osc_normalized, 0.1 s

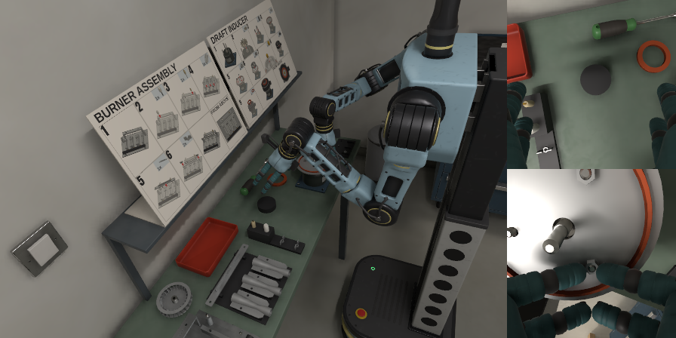R 347 -66 84, -6 -4 -100, 44 -90 0, 6, tips 19 -11 109, 19 11 109, -19 8 108, -19 -8 108. L 447 185 185, 48 -12 -87, -25 -97 0, 112, tips 19 66 131, 19 -66 131, -19 -66 131, -19 66 132. Base. Camera 49 920 876, 42 -66 -62, -89 -44 -13

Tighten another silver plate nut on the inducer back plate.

[0.024, -0.013, -0.001, 0.004, 0.006, 0.331, 0.85, 0.000, 0.000, 0.000, 0.000, 0.000, 0.000, 0.000, 0.007, -0.001, 0.000, -0.007, -0.001, 0.000, 0.000, 0.000, 0.000, 0.000, 0.000, -1.00, 0.000, 0.000, 0.000, 0.000, 0.000, 0.000, 0.000, 0.000, 0.000, 0.000, 0.000, 0.000, 0.000, 0.000, 0.000]
